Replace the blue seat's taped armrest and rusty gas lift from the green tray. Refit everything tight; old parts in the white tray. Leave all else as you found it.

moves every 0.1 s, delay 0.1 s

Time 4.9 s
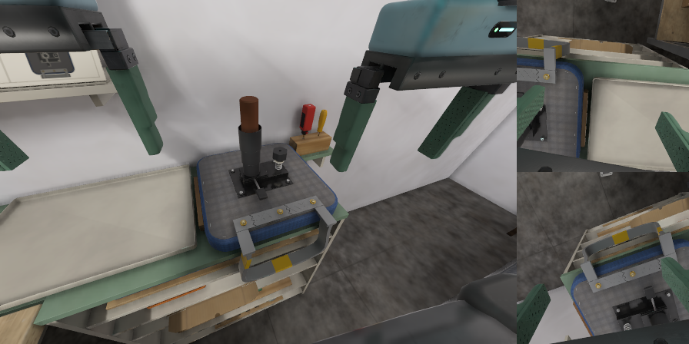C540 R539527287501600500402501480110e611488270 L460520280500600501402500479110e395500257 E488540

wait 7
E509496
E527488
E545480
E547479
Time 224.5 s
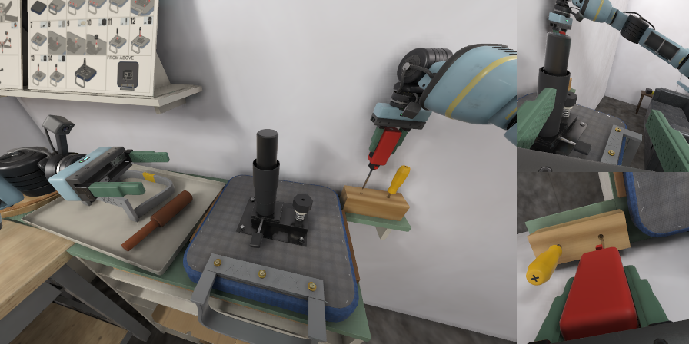C535 R592561360499600501403499524042e601523285 L453542312600500502502500400090e360548245 E500535

R502525498
R501526499
R500526500
R499525500
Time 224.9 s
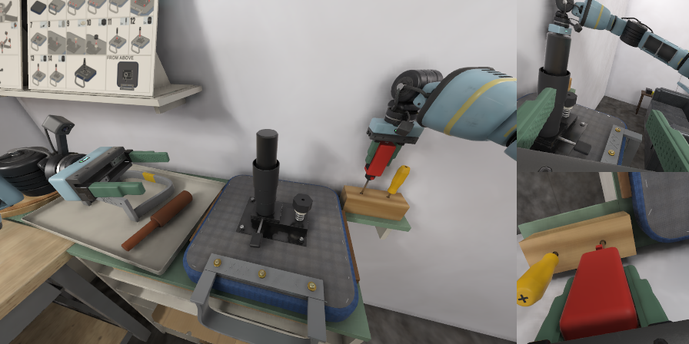C535 R593572360499600501403499524042e605528284 L453542312600500502502500400090e360548245 E500535

R499521500
R500518500
R500509500
R500502499
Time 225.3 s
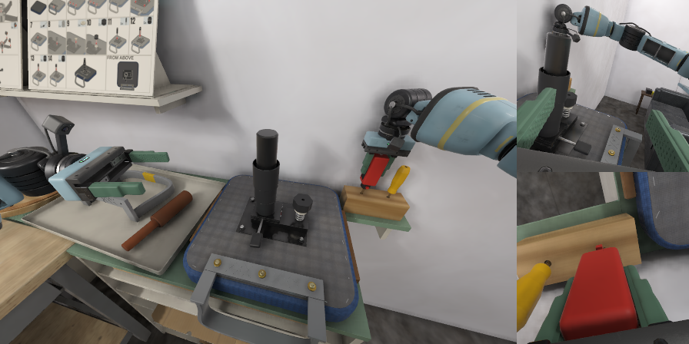C535 R593580360499600501403499524042e607532284 L453542312600500502502500400090e360548245 E500535

hold
hold
R500501500500500500528
hold
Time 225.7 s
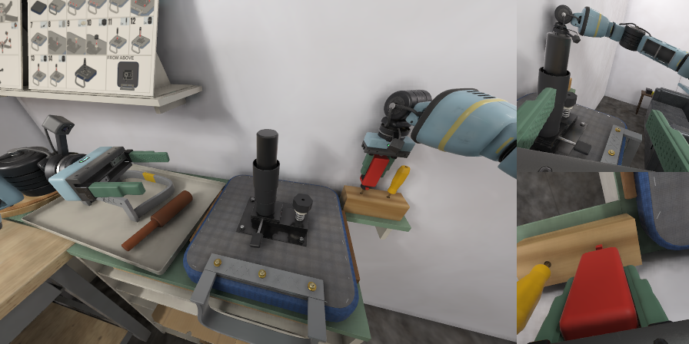C535 R593580360499600501403499524049e607532283 L453542312600500502502500400090e360548245 E500535

hold
hold
R500497500
R500480500
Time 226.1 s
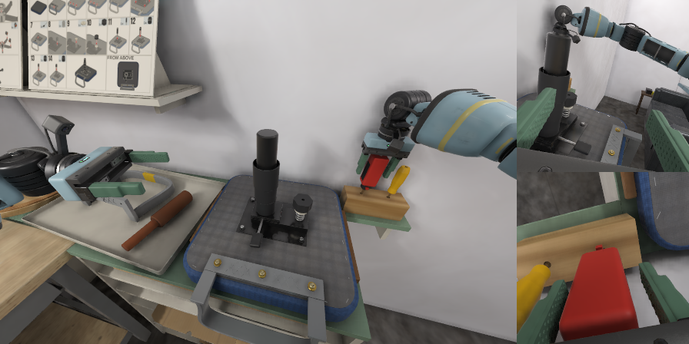C535 R593580360499600501403499524070e607532283 L453542312600500502502500400090e360548245 E500535

R500461500
R499452500
R500453497
R501459487
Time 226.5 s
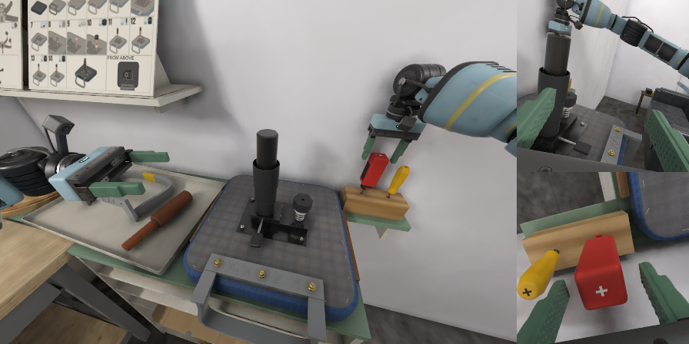C535 R593561360499600501403499524070e603524284 L453542312600500502502500400090e360548245 E500535

R502467475
R504475464e532486474
R504482457e537490468
R503485454
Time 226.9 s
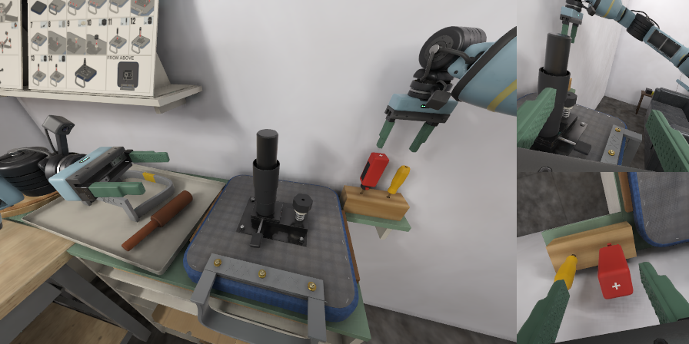C535 R594550346500600502403499524070e615518274 L453542312600500502502500400090e360548245 E500535

R503486454
R503485454499500501500
R503487457
R503492473
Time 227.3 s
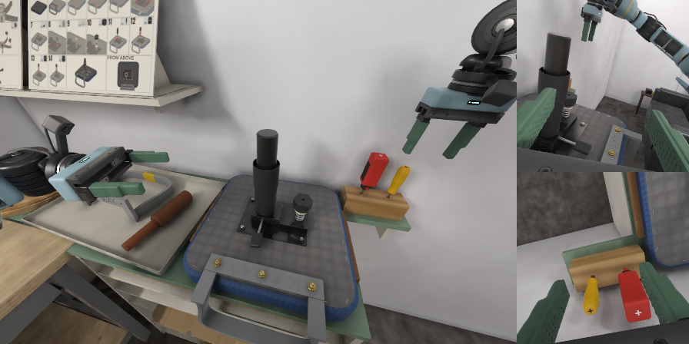C535 R596544326500600502403499524070e627518261 L453542312600500502502500400090e360548245 E500535

R501498490
hold
hold
hold
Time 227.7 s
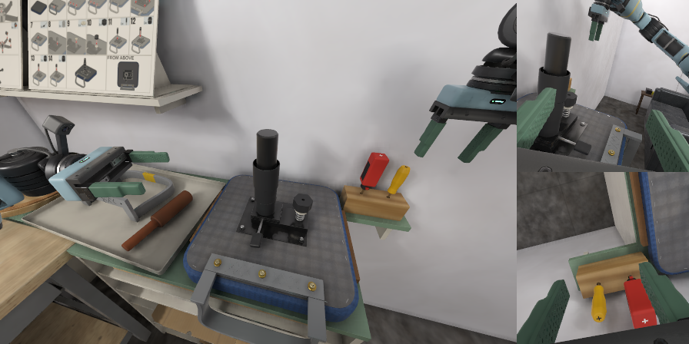C535 R596543324499600501403499524070e628518259 L453542312600500502502500400090e360548245 E500535

hold
hold
R501500500
hold
hold
